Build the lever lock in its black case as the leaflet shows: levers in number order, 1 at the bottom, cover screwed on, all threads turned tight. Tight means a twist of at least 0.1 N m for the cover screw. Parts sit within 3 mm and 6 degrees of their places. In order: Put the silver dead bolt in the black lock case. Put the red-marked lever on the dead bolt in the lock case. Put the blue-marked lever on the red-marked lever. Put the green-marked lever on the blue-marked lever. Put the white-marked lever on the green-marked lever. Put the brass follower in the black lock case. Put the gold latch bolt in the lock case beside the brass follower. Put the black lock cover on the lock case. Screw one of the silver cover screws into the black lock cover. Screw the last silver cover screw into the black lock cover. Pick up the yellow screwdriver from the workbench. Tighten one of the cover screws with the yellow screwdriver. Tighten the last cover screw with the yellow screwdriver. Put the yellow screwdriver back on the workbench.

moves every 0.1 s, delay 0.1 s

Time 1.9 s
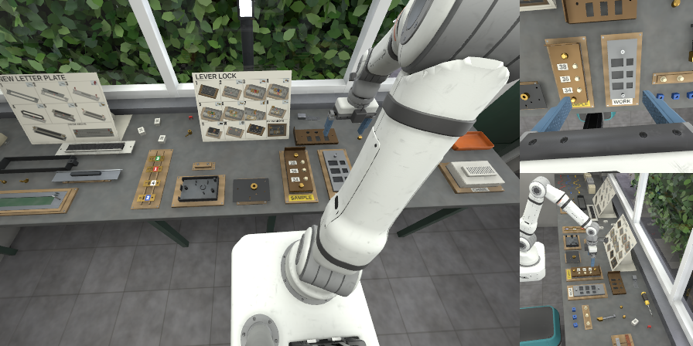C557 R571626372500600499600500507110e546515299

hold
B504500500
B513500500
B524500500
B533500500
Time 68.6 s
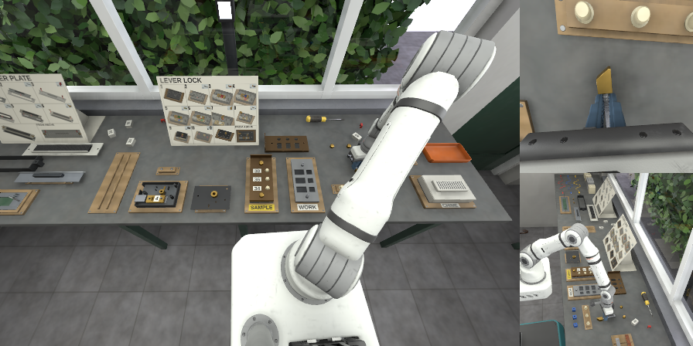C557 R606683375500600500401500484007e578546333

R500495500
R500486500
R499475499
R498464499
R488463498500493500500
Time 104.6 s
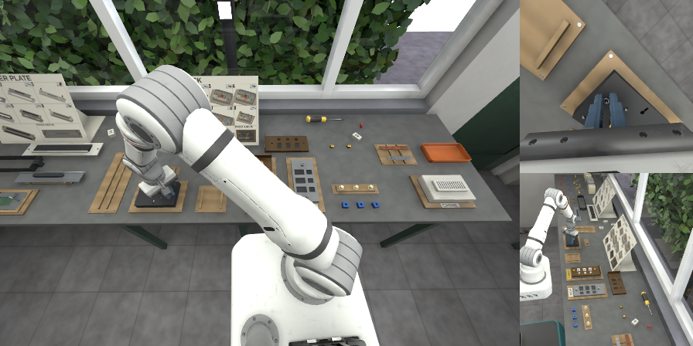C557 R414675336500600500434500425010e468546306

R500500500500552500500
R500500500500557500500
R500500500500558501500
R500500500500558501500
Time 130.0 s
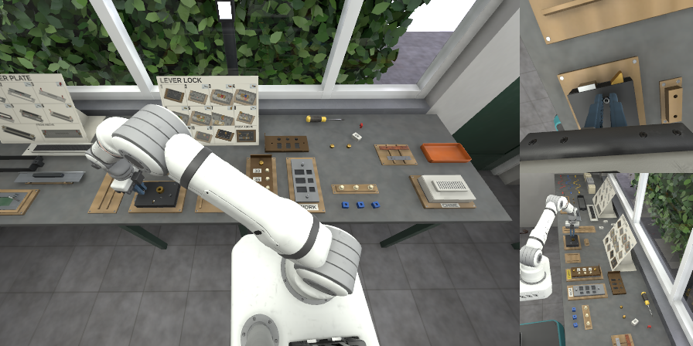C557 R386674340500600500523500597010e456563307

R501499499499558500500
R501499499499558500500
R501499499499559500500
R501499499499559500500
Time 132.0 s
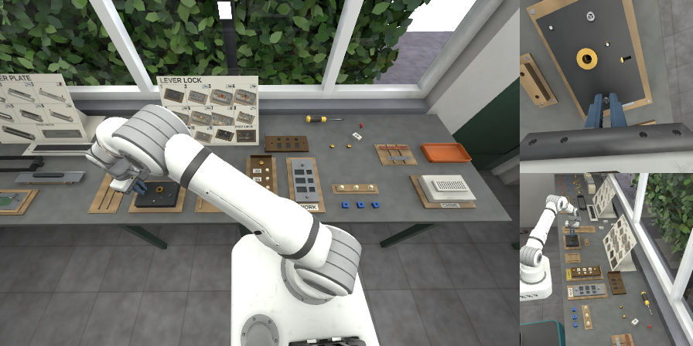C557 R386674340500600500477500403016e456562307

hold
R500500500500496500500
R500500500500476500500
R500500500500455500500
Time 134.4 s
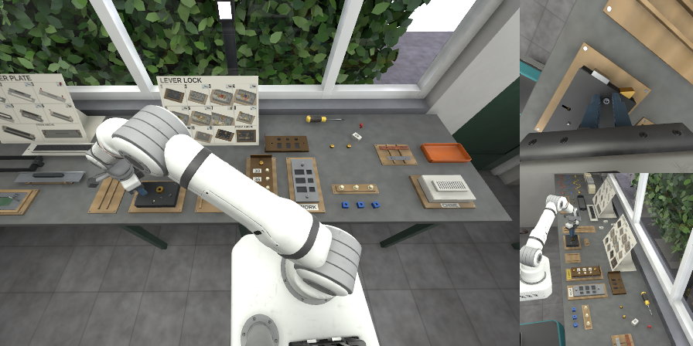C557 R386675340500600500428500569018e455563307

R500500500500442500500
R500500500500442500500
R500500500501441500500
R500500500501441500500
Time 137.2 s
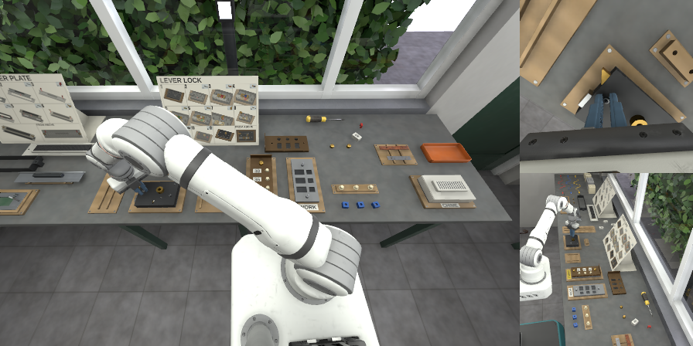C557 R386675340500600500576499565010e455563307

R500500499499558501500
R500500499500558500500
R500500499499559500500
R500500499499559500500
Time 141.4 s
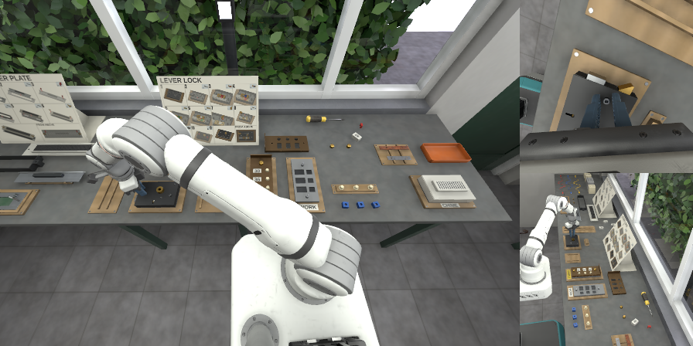C557 R386675340500600500444500583018e455563307

R500500500501442500500
R500500500501442500500
R500500500501442500500
R500500501500441500500
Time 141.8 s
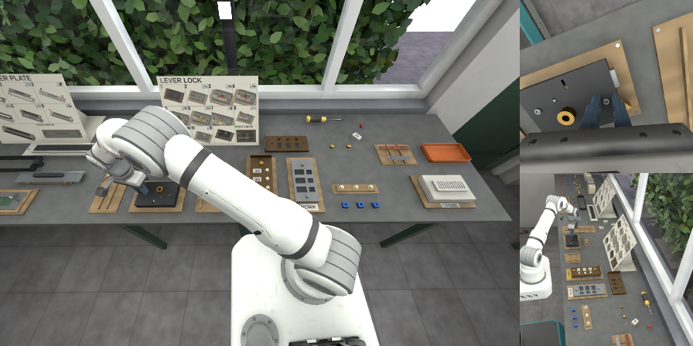C557 R386675340500600500401500514017e455563307

R500500500500441500500
R500500500500442500500
R500500500501446500483
R500500500501465500500
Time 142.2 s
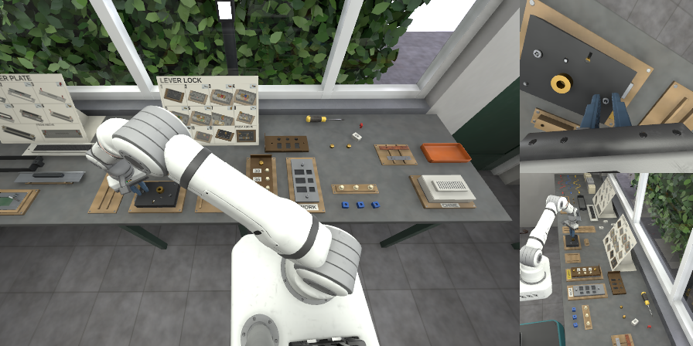C557 R386675340500600500429500430017e455563307

R500500500500486500500
hold
hold
hold
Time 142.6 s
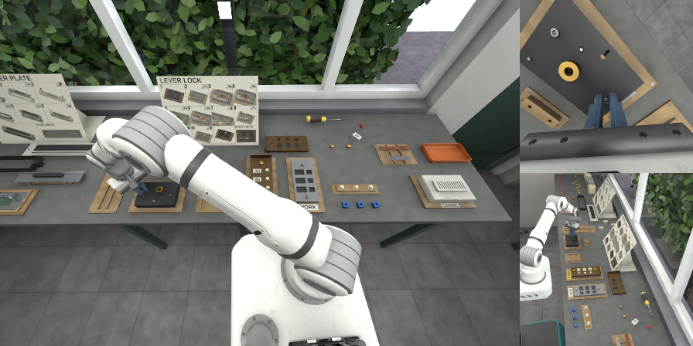C557 R386675340500600500438500421010e455563307

R500500500500504500500
R500500500500523500500
R500500500500544500500
R500500500500556501500
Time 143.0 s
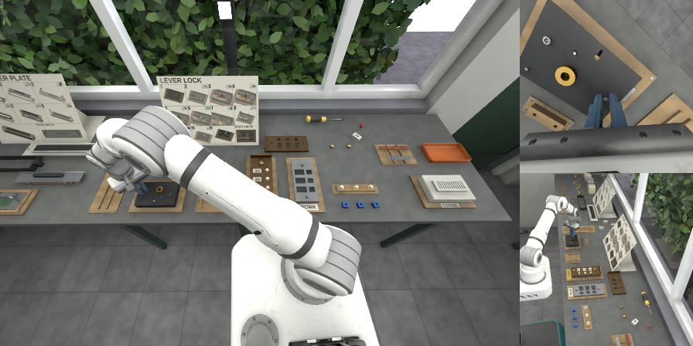C557 R386675340500600500417500444010e455563307

R500500500500558501500
R500500499499558500500
R500500499499558500500
R500500499499559500500
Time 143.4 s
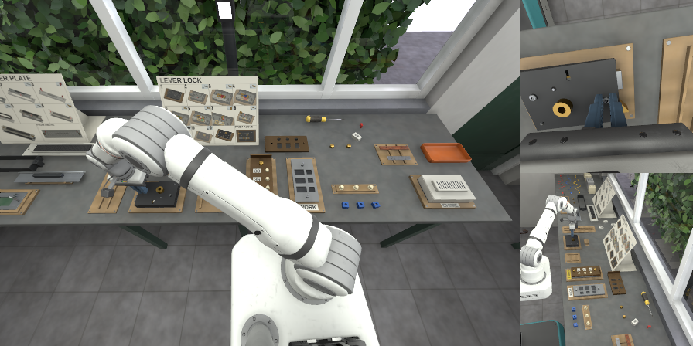C557 R386675340500600500403500524010e455563307

R500500499500559500500
R500500499499558500500
R500500499499558500500
R500500499500558500500
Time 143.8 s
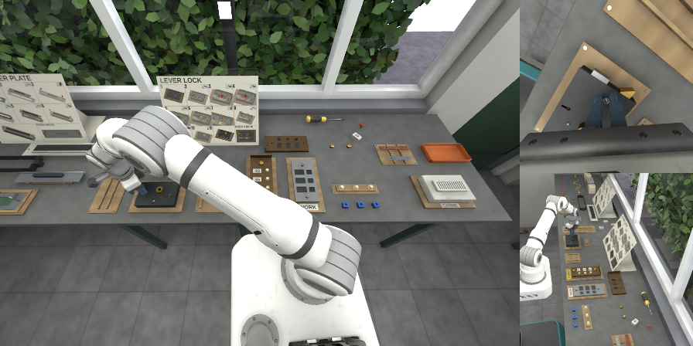C557 R386675340500600500444500583010e455563307

R500500500500558500500
R500500499499559501500
R500500499499559501500
R500500499499558500500
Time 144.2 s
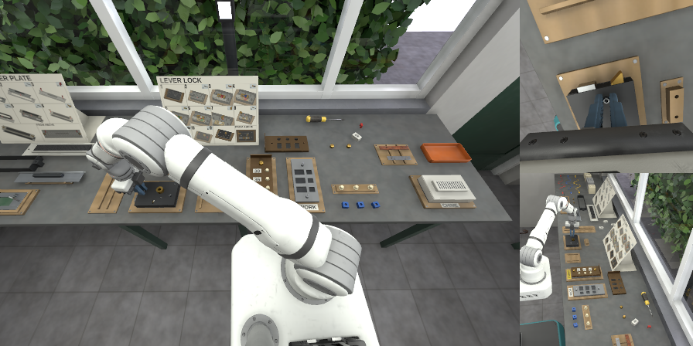C557 R386675340500600500524500597010e455563307

R500500499499558500500
R500500499499558500500
R500500499499558500500
R500500499499559500500
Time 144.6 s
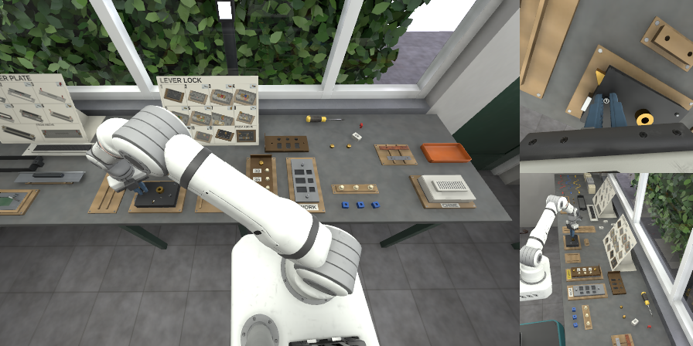C557 R386675340500600500592500539010e455563307

R500500499500559500500
R500500499500558500500
R500500499499558500500
R500500499499559501500
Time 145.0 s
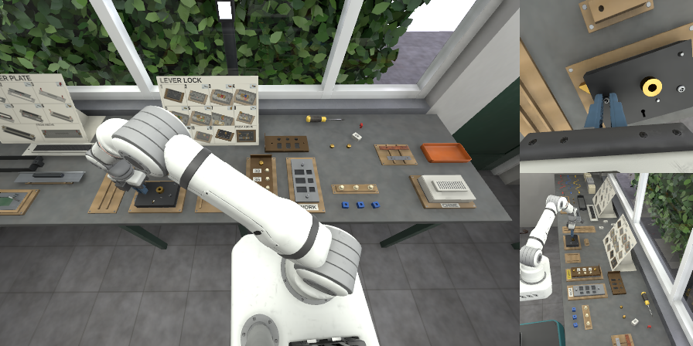C557 R386675340500600500594500467010e455563307

R500500499500559501500
R500500499500558500500
R500500499499558500500
R500500499499558500500
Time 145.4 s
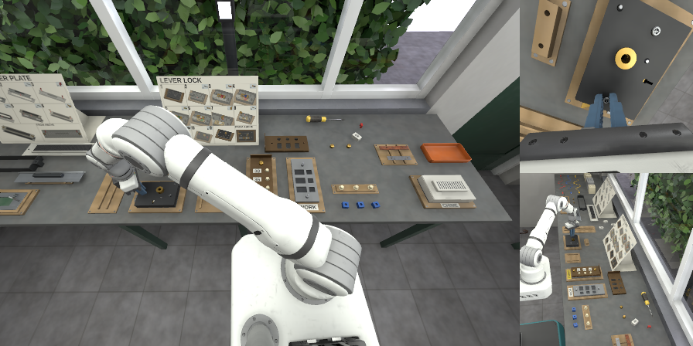C557 R386675340500600500539500408010e455563307

R500500499499555500500
R500500499500535500500
R500500499500514500500
hold
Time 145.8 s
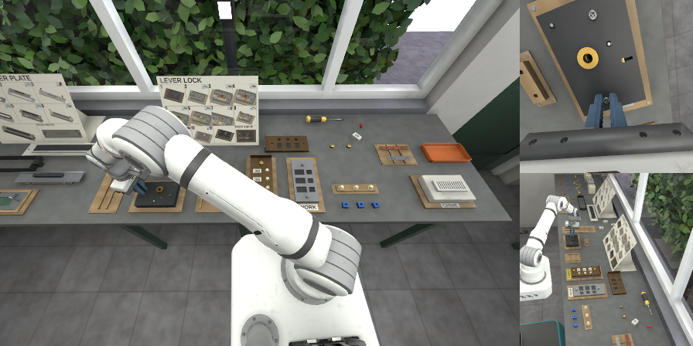C557 R386675340500600500478500402010e455563307

hold
R500500499500500500510
R500500499500499500508
hold
hold
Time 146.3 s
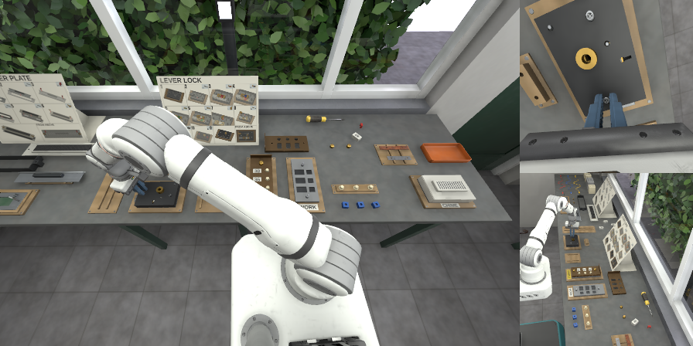C557 R386675340500600500477500403013e455563307

R500500500500496500500
R500500500500477500500
R500500500500456500500
R500500501500444500500
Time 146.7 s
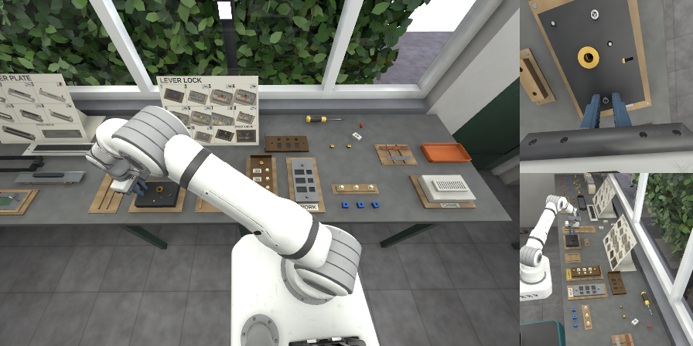C557 R386675340500600500490500401018e455563307

R500500501500442500500
R500500500500442500500
R500500500501442500500
R501500500501441500500
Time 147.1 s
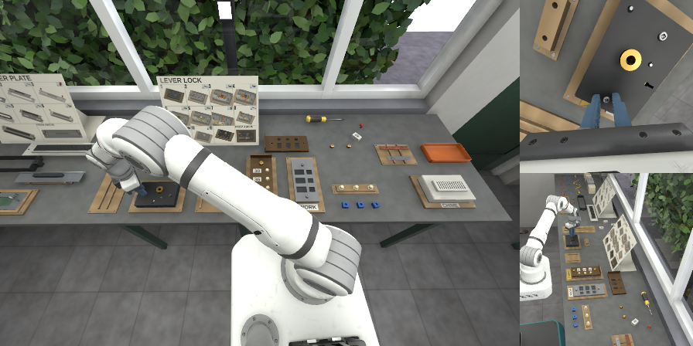C557 R386675340500600500565500424018e455563307

R501500500500441500500
R500500500500442500500
R500500501500442500500
R500500500501442500500
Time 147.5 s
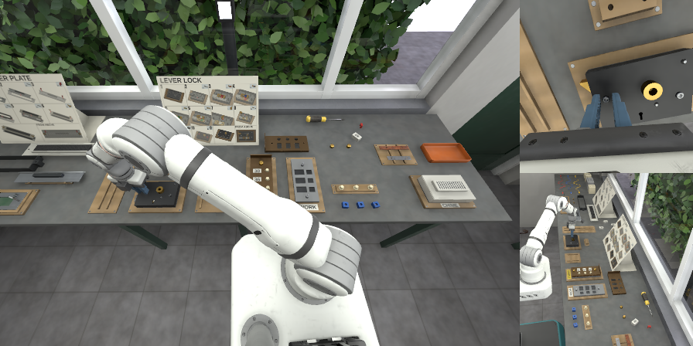C557 R386675340500600500600500497018e455563307

R500500500501442500500
R500500500501441500500
R500500500500441500500
R500500500500442500500
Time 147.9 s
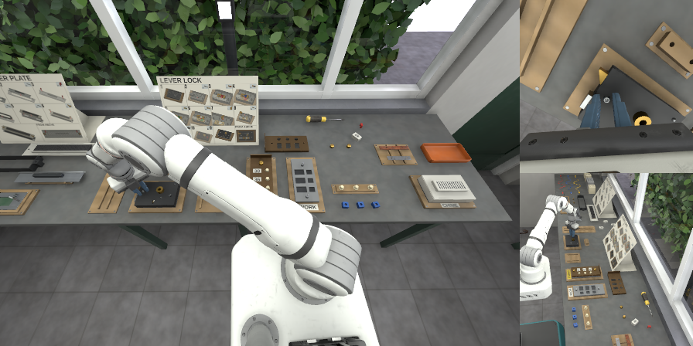C557 R386675340500600500569500572018e455563307

R500500501501442500500
R500500500501442500500
R499500500501442500500
R500500500500442500500
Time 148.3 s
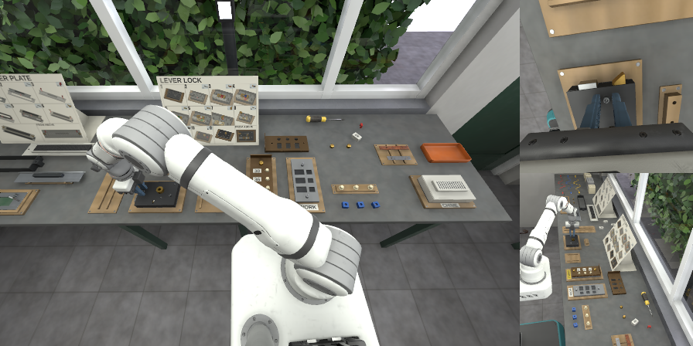C557 R386675340500600500493500600018e455563307

R500500500500441500500
R500500500501441500500
R500500500501442500500
R501500500501442500500
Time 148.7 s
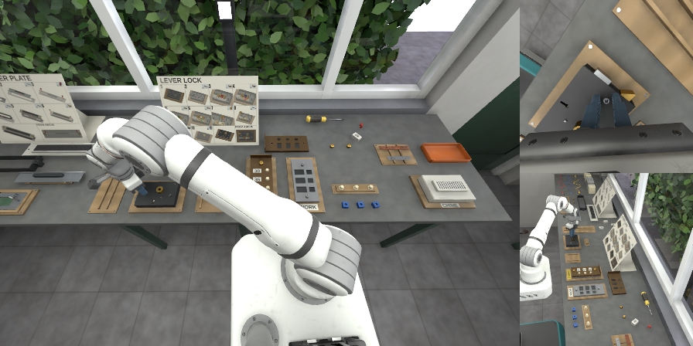C557 R386675340500600500415500553018e455563307

R500500500501442500500
R500500500501441500500
R500500500500441500500
R500500500500442500500
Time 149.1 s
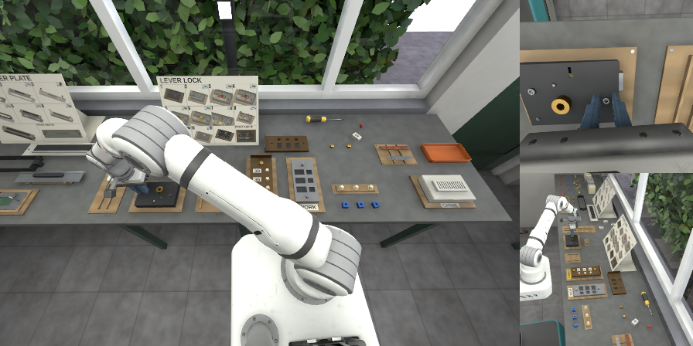C557 R386675340500600500402500483018e455563307

R500500501500446500482
R500500500501465500500
R500500500501486500500
hold
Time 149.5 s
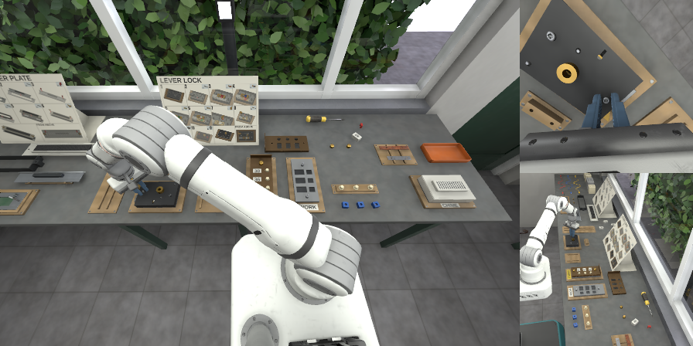C557 R386675340500600500437500423011e455563307

R500500500499504500500
R500500500499523500500
R500500500500544500500
R500500500500556500500
